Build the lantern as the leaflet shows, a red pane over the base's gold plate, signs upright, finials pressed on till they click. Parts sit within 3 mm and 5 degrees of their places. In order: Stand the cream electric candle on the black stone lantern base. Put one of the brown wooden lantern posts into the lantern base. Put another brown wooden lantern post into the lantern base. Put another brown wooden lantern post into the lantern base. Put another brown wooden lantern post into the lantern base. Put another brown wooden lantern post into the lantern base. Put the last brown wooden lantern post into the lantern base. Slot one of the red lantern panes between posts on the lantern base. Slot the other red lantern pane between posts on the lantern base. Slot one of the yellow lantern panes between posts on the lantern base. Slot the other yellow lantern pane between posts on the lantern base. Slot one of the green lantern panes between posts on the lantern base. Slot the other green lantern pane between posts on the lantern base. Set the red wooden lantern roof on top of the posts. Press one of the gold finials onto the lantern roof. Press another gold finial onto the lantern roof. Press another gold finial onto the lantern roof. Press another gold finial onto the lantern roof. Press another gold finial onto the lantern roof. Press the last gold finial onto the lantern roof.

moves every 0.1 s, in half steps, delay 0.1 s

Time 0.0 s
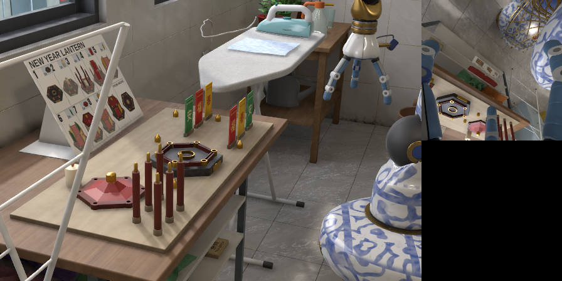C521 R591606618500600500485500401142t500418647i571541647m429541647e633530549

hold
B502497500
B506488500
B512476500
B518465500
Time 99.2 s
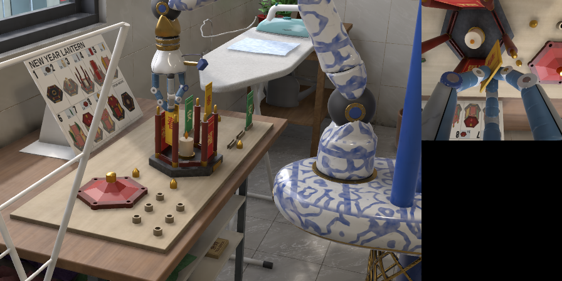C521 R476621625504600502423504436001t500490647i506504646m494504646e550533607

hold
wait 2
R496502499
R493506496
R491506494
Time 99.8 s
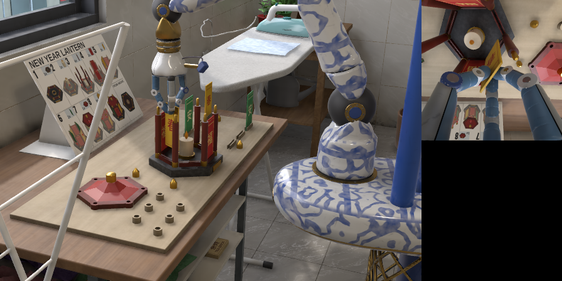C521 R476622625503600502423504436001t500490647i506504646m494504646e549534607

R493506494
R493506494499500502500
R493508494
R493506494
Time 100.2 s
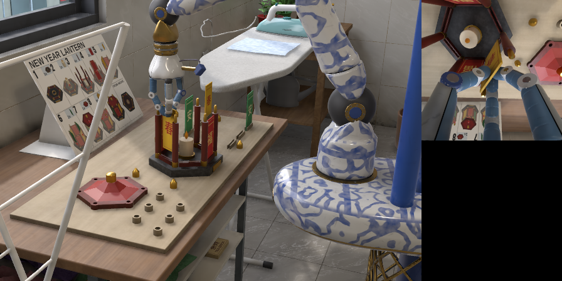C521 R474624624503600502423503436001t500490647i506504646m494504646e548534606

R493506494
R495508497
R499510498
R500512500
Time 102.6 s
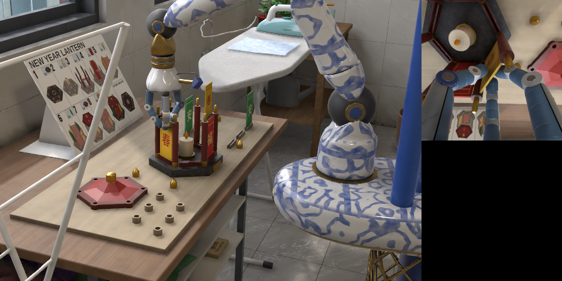C521 R473631623503600502423503436014t500483647i512508646m488507646e545536606

hold
hold
hold
Rt500506499i496497500m504498500
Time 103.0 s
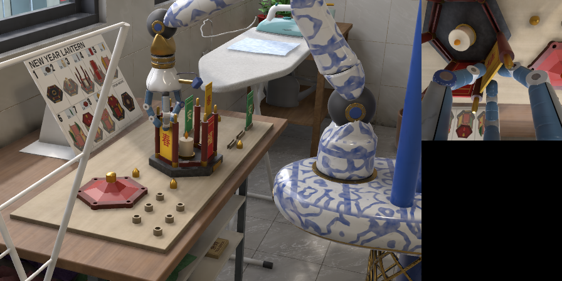C521 R473631623503600502423503436019t500482647i515509647m485509646e545536606

hold
Rt500506500i495497500m504497500
Rt500504500i495497500m504497500
Rt500505500i495497500m504497500
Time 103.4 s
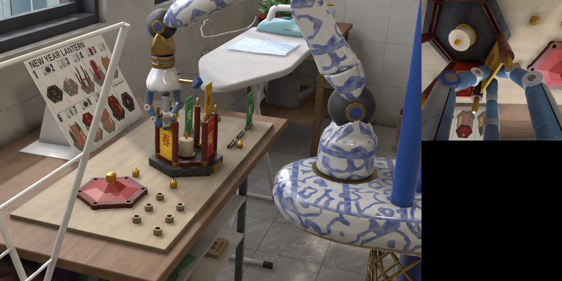C521 R473631623503600502423503436009t500489647i511506647m489507647e545536606

Rt500500499i499499500m505497500
Rt500499499i500500499m505497499
Rm506496499
Rt500506498i494496497m503497497
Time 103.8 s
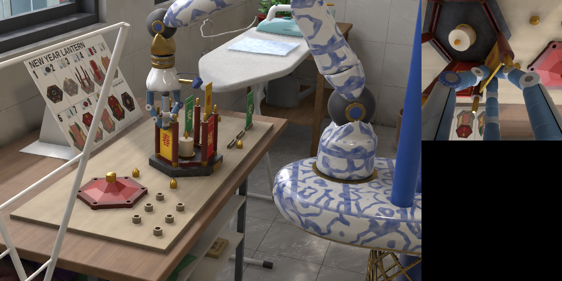C521 R473631623503600502423503436005t500488647i509506647m493504647e545536606

Rt500510496i490494495m506496495
Rt500510496i490494495m505496495
Ri493495496m506495496
Rt500507497i494494496
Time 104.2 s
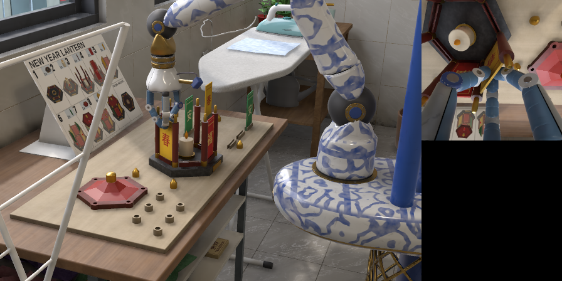C521 R473631623503600502423503436001t500490647i506505646m493505646e545536606

Rm506494496
hold
R500498500
R500492500
hold
R500502500
R500508500i494493496m505494496
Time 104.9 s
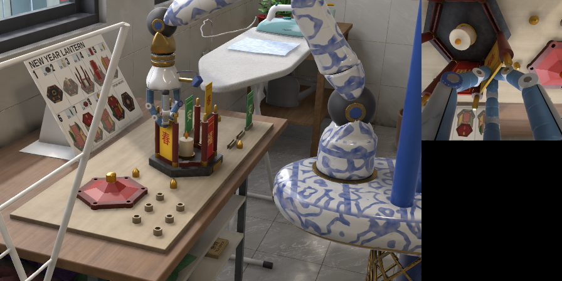C521 R473630623502600502423503436001t500490647i506505646m493505646e545536606

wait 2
Rt500506497i495494497m504495497
Rt500503499i498497499m502498499
Rt500499500i501500500m499500500
Rt500499500i501501500m499501500
Rt500499500i502501500m498501500
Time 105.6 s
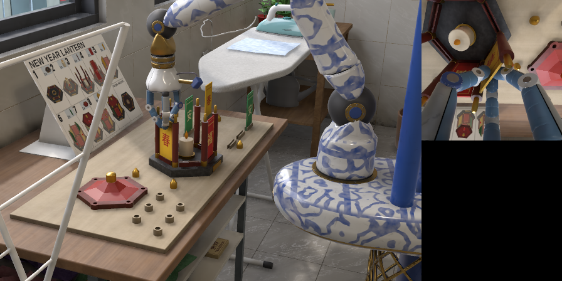C521 R473631623503600502423503436005t500488647i507505646m492505646e545536606

Rt500498500i502501500m498501500
Rt500496500i505502500m495502500
Rt500494499i507503500m493503500
Rt500496499
hold
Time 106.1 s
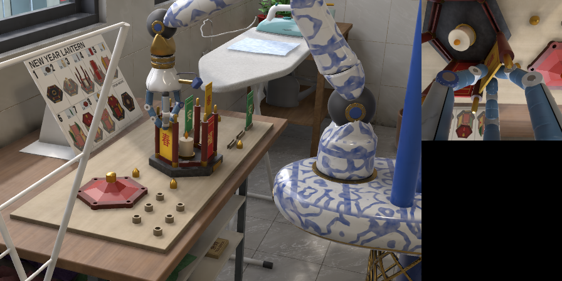C521 R473631623503600502423503436015t500483647i513508646m487508646e545536606

hold
hold
R500476500t500498500i502501500m498501500
R501448502500502500500
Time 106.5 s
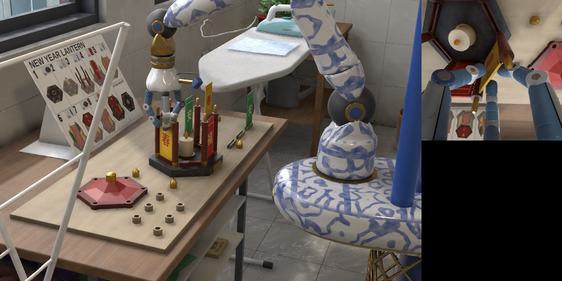C521 R473631623503600502423503436020t500482646i515509646m485509646e545535606

R506424516502512501500i502501500
R510414534502522501500
R516422562500528500500
R522442587500528500500
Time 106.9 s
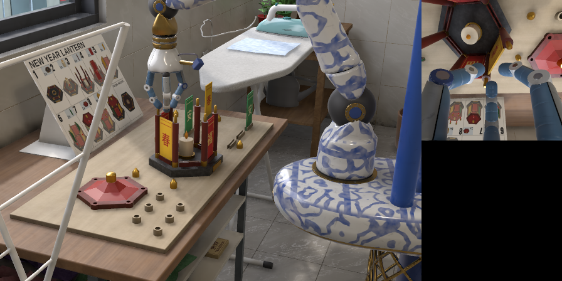C521 R473617626502600503418503442023t500480646i517510646m483510646e549533607

R526468602500528500500
R529486609500528500500
R528500611500530500500
R528508611499530502500
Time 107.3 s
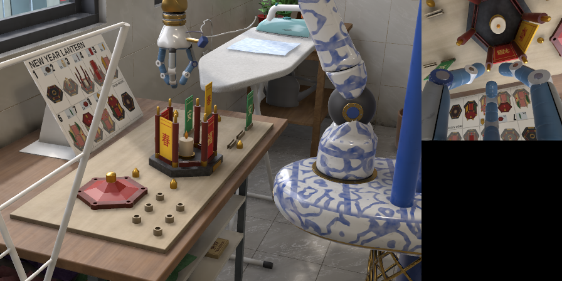C521 R479608646502600502408502460024t500480646i517510646m483510646e551533612

R529512609501528502500
R529518609502528501500
R528522611502530501500
R529524609500530500500
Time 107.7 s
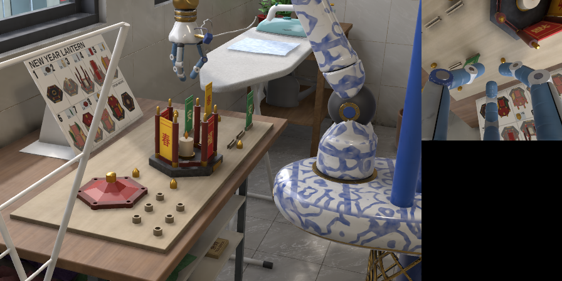C521 R485612672502600501401502483024t500480646i517510646m483510646e547537622

R529524607499528502500
R527526607501528502500
R529526609502528501500
R527526607502528501500
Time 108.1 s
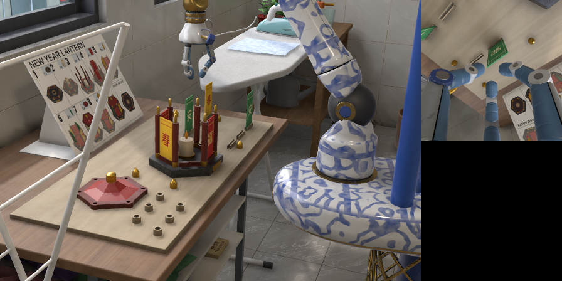C521 R491617695501600501400501504024t500480646i517510646m483510646e542544634

R527528607501528502500
R529530607501530502500
R528532603501528502500
R524532589502524501500
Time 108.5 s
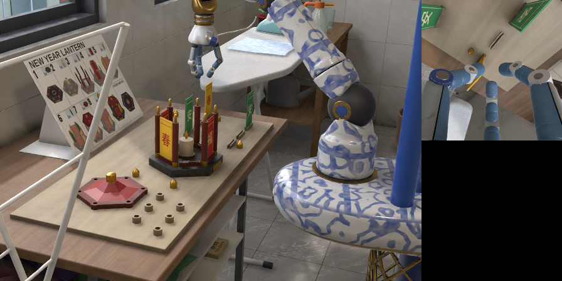C521 R497623717501600500403501524024t500480646i517510646m483510646e540556650

R516526562502516501500
R507520535502508501500
R503510513
R501504504
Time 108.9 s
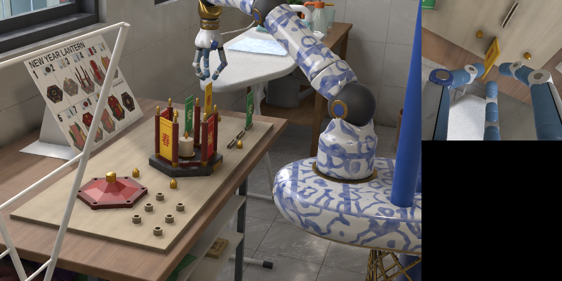C521 R500628728501600501406501534024t500480646i517510646m483510646e540563657

hold
hold
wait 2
R499508498
R497520497t500502500i498499500m502499500
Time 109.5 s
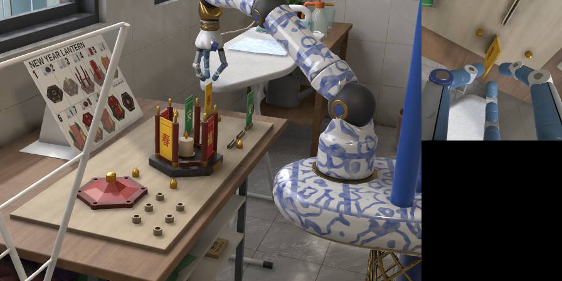C521 R500628729501600501406500534024t500480646i517510646m483510646e540563657

R497528497t500504500i496498500m504498500
R499530498m504498500
R501524498t500504500i496498500m504498500
R500516500t500504500i496497500m504498500e493504496
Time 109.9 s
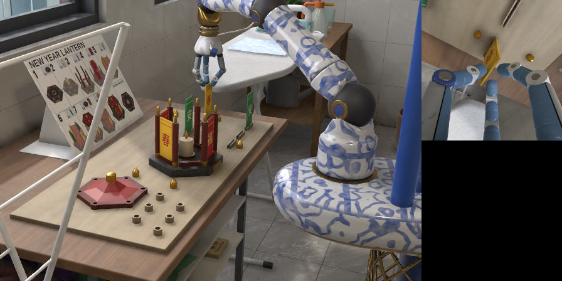C521 R500634728501600501406500534016t500484646i514508646m486508647e539564657

R500508500t500504500i496497500m504498500e492504498
Rt500504500i496497500m504497500
Rt500504500i496498500m505497500
Rt500500501i495497500m505497500
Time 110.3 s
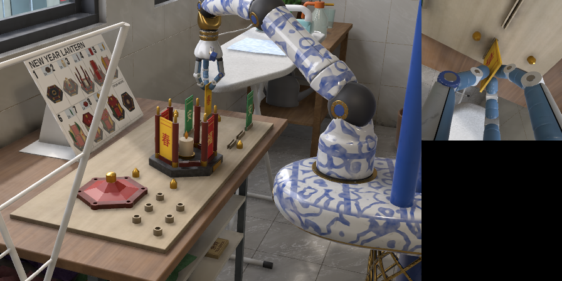C521 R500636728501600501406500534007t500488647i510506647m490506647e538564656

Rt500499500i495497500m500500499
Rt500502499i498499499m502498499
Rt500506497i495497496m506496496
Rt500509496i492495494m510494495
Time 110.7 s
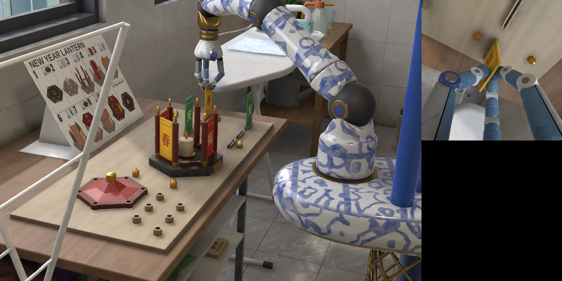C521 R500636728501600501406500534004t500488647i507505647m492505647e538564656

R500496500
R500478500
R501454496499498502500
R501432482500488500500
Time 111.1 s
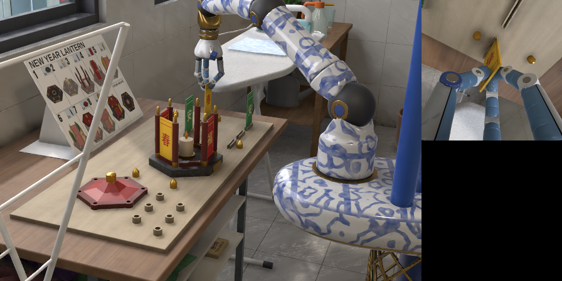C521 R500633728501600501406500534001t500489646i506504646m494504646e539563656

R502424461501474498500
R499434434501466498500
R501454411499464498500
R501472397499464498500
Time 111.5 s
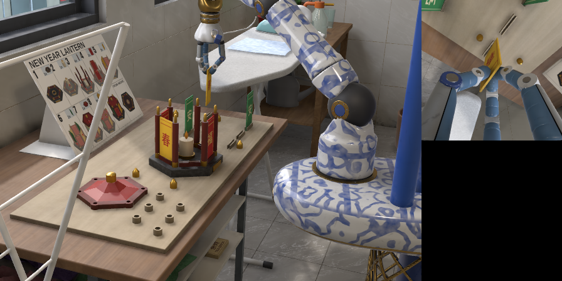C521 R500620721501600502402500519001t500489646i506504646m494504646e541555649

R502482393499464498500
R502490393499462498500
R502496393499462498500
R500502390499462498500
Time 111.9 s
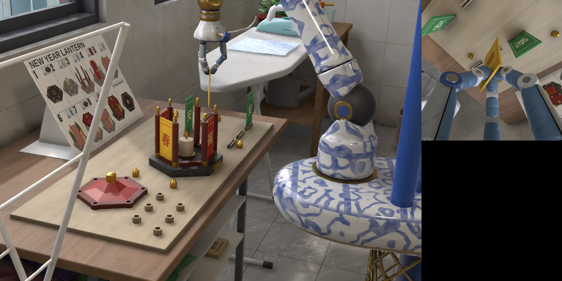C521 R500616696501600502401501489001t500489646i506504646m494504646e550538629

R500504390499464496500
R502506393499464496500
R502506393499464498500
R504508393499464498500
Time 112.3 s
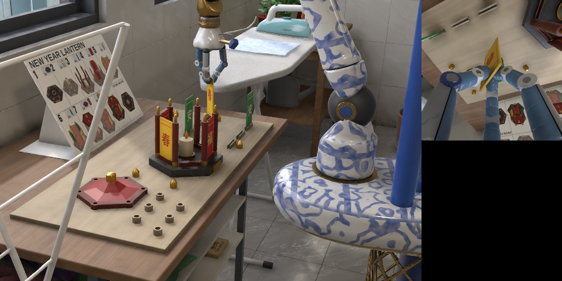C521 R501617674502600503407503463001t500489646i506504646m494504646e559531618

R503510395499464498500
R502512401499466498500
R500514413499470498500
R501514442499480498500
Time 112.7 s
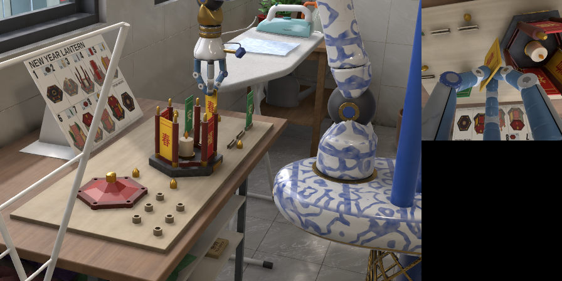C521 R501619652503600503419504441001t500489646i506504646m494504646e566528611

R500514469
R499510487498498499500
hold
R500500500498500499500
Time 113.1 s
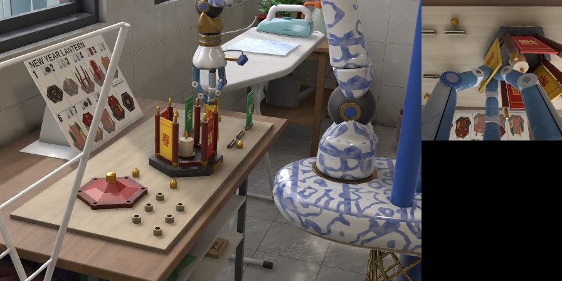C521 R501622646503600503423504436001t500489646i506504646m494504646e567527610

hold
Rm507494495
R499502498499500502500
R495504495
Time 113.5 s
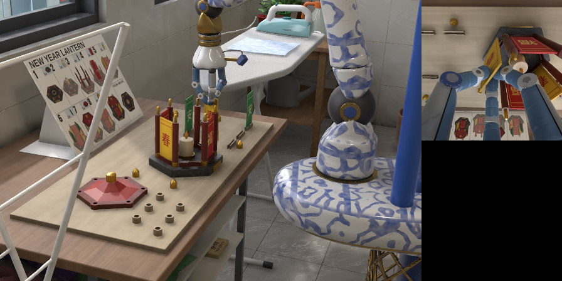C521 R501622646503600502423504436001t500489646i506504646m494504646e567527610

R493506494501500504500
R491506494
R493506494501500504500
R494508492
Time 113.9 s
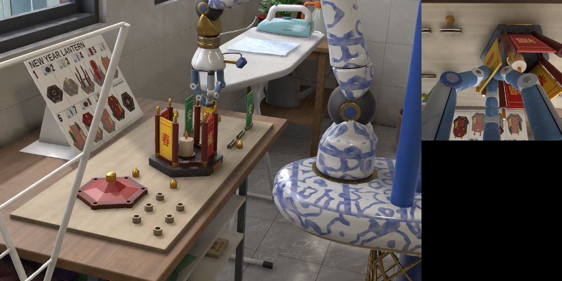C521 R500623644501600503423502436001t500489646i506504646m494504646e567527610

R494508492499500504500
R493506494499500504500
R497508497
R498510499
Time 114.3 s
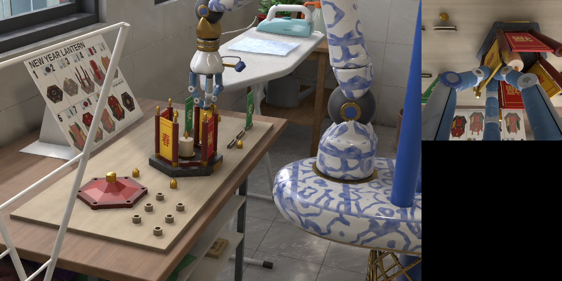C521 R498625643498600502423500436001t500489646i506504646m494504646e566527610

R500510500
R502510501
R502510501
R500512500
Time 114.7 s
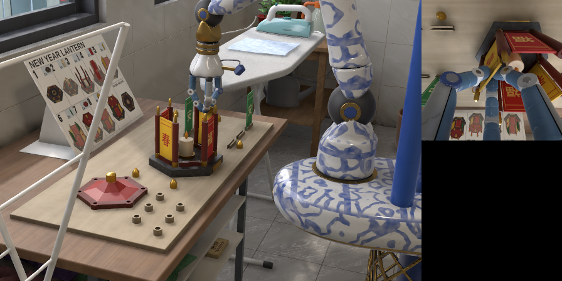C521 R498627643498600502423500436001t500489646i506504646m494504646e566528610

R498512499
R498510499
R498510499
R500510500
